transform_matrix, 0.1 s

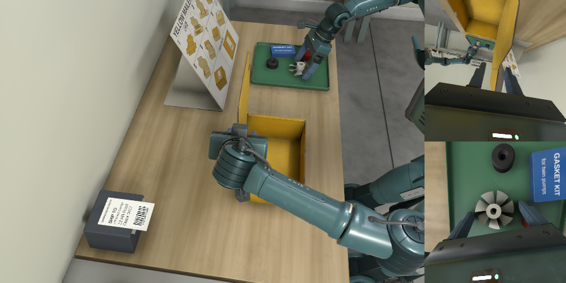R 408 -388 19, 39 11 -91, 26 -96 0, 99. L 556 208 247, 2 -87 -49, 100 2 1, 40. Base. Camera 504 871 909, 12 -69 -72, -99 -17 0
right matrix: 0.882 0.265 0.389 0.408 0.242 -0.964 0.107 -0.388 0.404 0.000 -0.915 0.019; gripper: 0.099
left matrix: -0.004 1.000 0.021 0.556 0.493 0.020 -0.870 0.208 -0.870 0.007 -0.493 0.247; gripper: 0.040
base: 0.000 0.000 0.000

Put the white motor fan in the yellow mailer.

right matrix: 0.882 0.266 0.389 0.408 0.244 -0.964 0.106 -0.388 0.404 0.002 -0.915 0.018; gripper: 0.060
left matrix: -0.004 1.000 0.021 0.556 0.493 0.020 -0.870 0.208 -0.870 0.006 -0.493 0.247
